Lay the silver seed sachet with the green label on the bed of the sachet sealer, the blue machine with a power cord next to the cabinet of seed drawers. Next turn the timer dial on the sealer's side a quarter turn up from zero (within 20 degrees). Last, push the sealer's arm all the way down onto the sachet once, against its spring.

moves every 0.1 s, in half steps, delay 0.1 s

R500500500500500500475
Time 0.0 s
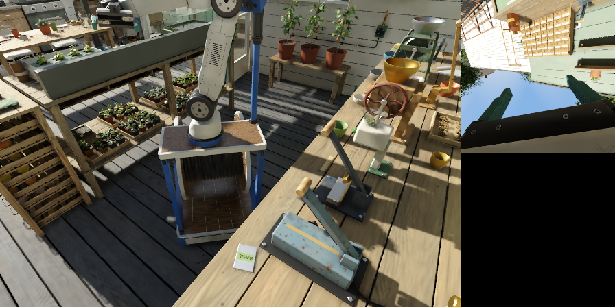C539 R409538464532507406593514533110

R501508484500496506500
R503520462501492516500
R507532437500488526500
R512540421499484532500
R521550410499480536500
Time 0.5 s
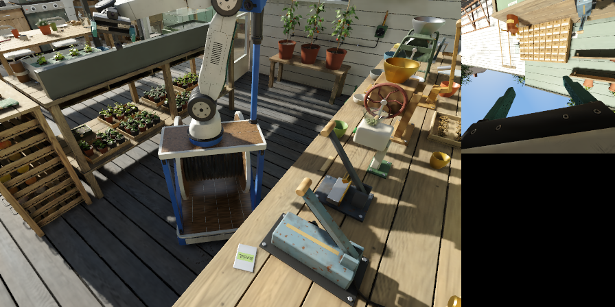C539 R410543453538512408587528540085

R530558403497478540500
R536562401496476545500
R542562402496474545500
R548562406495472543500
R553564407493470541500
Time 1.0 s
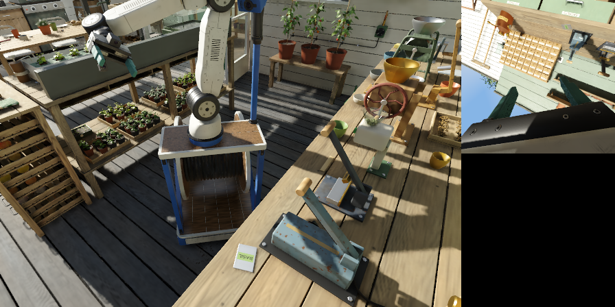C539 R420560426551528418558559556085

R557564409491470541500
R559564413491468541500
R563564415489466541500
R563566417487466539500
R566566418487464539500
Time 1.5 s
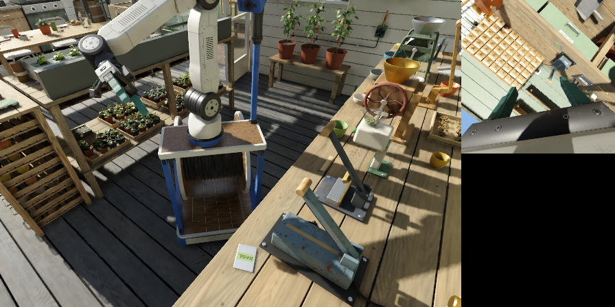C539 R436577401560543433512578562085

R568566420485462539500
R570566422483460538500
R570566424483458538500
R572568426481454538500
R572568428479452536500
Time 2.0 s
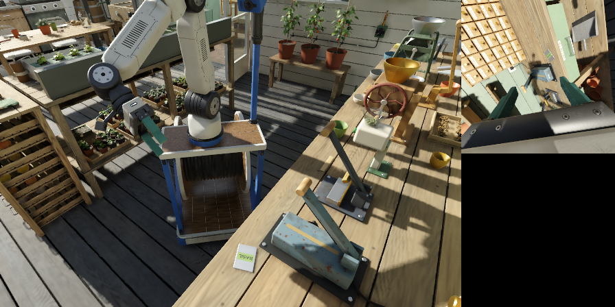C539 R455596379564558450461581544085

R572568430479452536500
R571566434477450536500
R567564438477448534500
R566562442477448532500
R562560449476446530500
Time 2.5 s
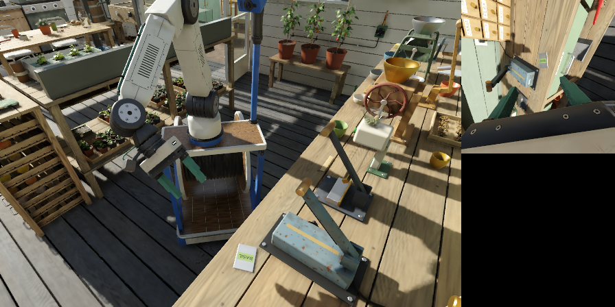C539 R474615361562572468424565500085

R556556453474446528500
R553554458474446526500
R549552462476446526500
R543548466476446526500
R540546473474444524500
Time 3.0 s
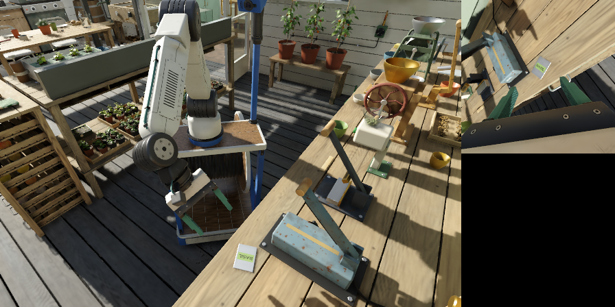C539 R489630348554582481425537446085

R534542477476444520500
R529538482476446520500
R523532486477452518500
R517526491481458514500
R510520495485466511500
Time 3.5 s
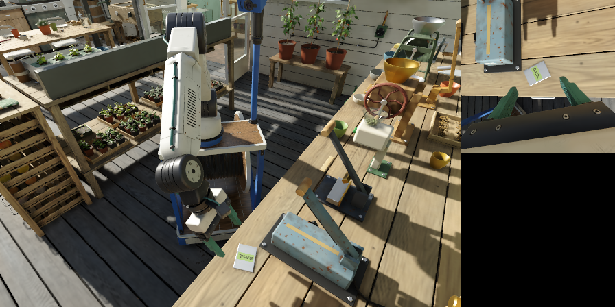C539 R497641343545588487458508409085

R508514497489474509500
R504508500494486504500
hold
hold
R502504500500500500500
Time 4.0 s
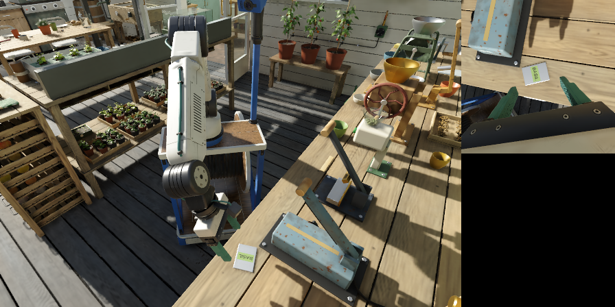C539 R499644342542590489474500404085

R508530503500498500500
R517560507500496500500
R522568504
R524560500
R518546499
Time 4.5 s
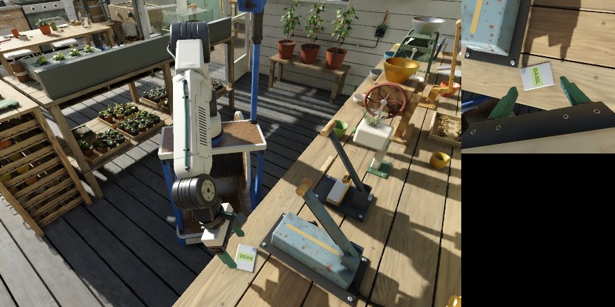C539 R503656343543590489475500403085

R512530499
R506514500
hold
hold
R500500500500500500496
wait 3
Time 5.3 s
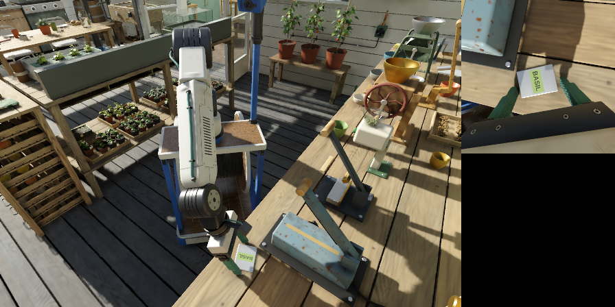C539 R505662343543590489475500403085

hold
R500500500500500500496
hold
R500500500500500500496
hold
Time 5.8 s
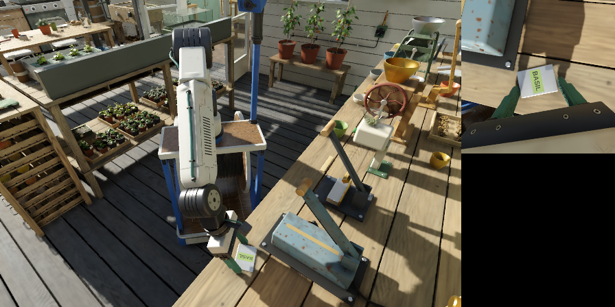C539 R505662343543590489475500403077

R500500500500500500496
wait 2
R500496500
R500478498500502500500
R500458496500506500500
R510438499500510500500
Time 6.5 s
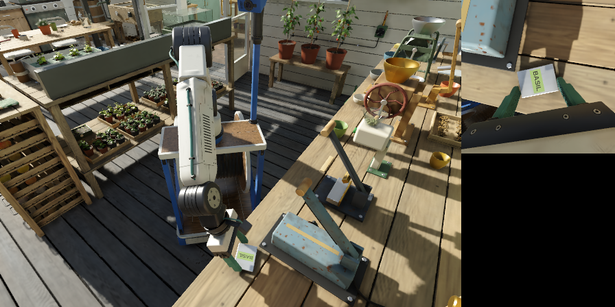C539 R505658342542590489474500403074

R525428506500514500500
R548432518500518500500
R569446528500520500500
R581466537500518500500
R584482543500518500500
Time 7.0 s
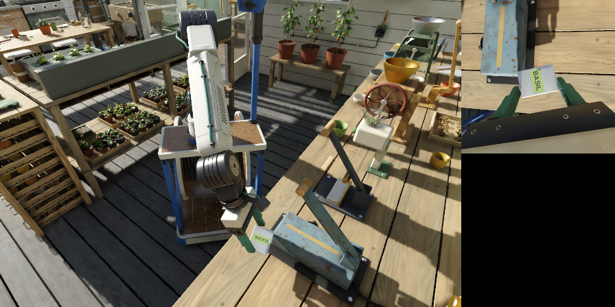C539 R517642347540590482459500409074

R584500543500520500500
R579512536500520500500
R570522522500518500500
R557524511500516498500
R540520501500512498500
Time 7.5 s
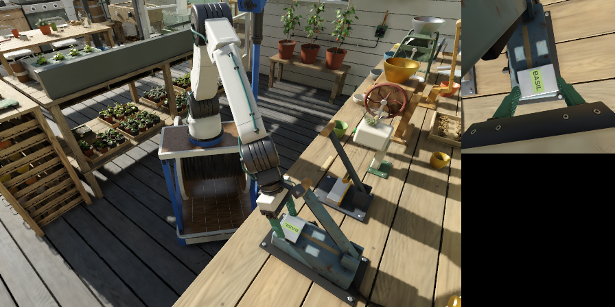C539 R539644355536590475443500418074

R526514494500508500500
R514506495
hold
hold
R498500500500500500515
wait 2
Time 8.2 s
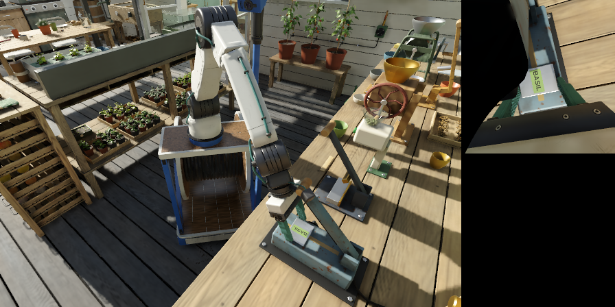C539 R543647354535590473439500421074

R500500500
hold
hold
R498498502
R487490511500498500500
R474480522500496500500
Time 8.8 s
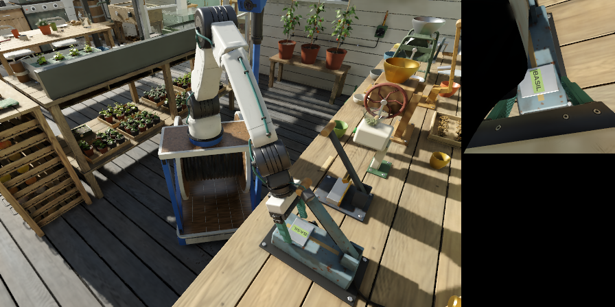C539 R543646355535590473439500421089

R467472535500492502500
R466472547502486504500
R472476552502484504500
R482482548502484504500
R492490529
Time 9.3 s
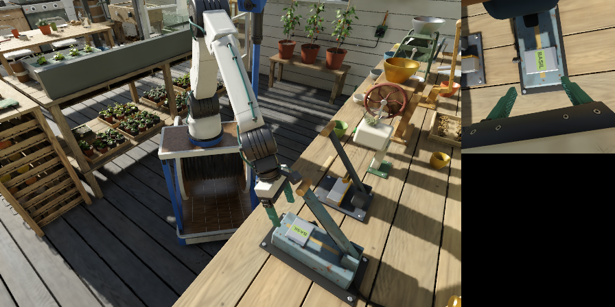C539 R535640365535591477447499415089

hold
R500500500
hold
R500500502500498500460
R509500513498490506460
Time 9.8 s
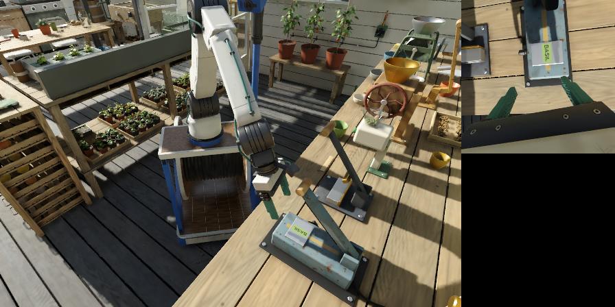C539 R534639369535591480451500413089

R520500524499482512460
R529502532499476516500
R535504533499472518460
R541506531501470518478
R544508524502468520500
